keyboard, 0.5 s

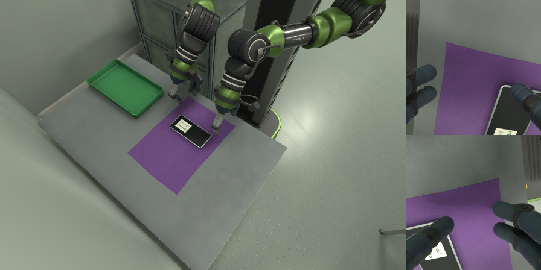R -54 559 470, 0 100 0, 73 0 68, 37, tips 0 -28 145, 12 27 147, -12 27 147. L 69 560 369, 0 100 0, -52 0 -86, 72, tips 0 45 145, 12 -44 147, -12 -44 147. Base. Camera 619, 0 87 49, 100 0 0

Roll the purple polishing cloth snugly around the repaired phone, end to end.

R> a3 f25 w6 q2 z3 thumb 0 -2 0 L> d6 f26 s1 e1 x25 thumb 0 -14 0 index 0 13 0 middle 0 14 0
